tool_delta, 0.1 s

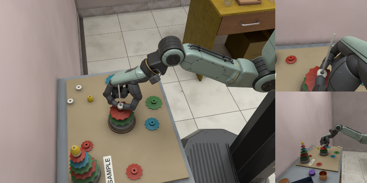R -57 678 461, -15 90 -40, -93 0 36, 7, tips 23 37 128, 24 72 130, 8 54 75, -14 52 67. Camera 782, 0 79 62, 100 0 0

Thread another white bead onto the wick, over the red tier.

R496501508500500500493t500504499i501494498m500500500r500500500
